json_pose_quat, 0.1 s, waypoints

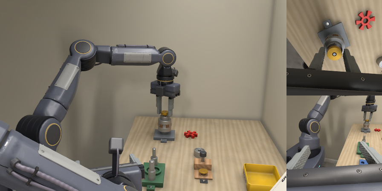R 353 -61 204, -38 92 -12, 92 39 2, 110. L 415 571 107, 0 0 -100, 91 -43 0, 40. Base. Camera 550 -707 560, -16 94 -29, 99 17 0
{"right": {"position": [0.353, -0.061, 0.204], "rotation": [0.549, -0.407, -0.627, -0.373], "gripper": 0.110}, "left": {"position": [0.415, 0.571, 0.107], "rotation": [0.000, 0.844, 0.536, -0.001], "gripper": 0.040}, "base": [0.000, 0.000, 0.000]}

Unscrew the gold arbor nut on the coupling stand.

{"left": {"position": [0.415, 0.572, 0.108], "rotation": [0.000, 0.871, 0.491, -0.001], "gripper": 0.000}}
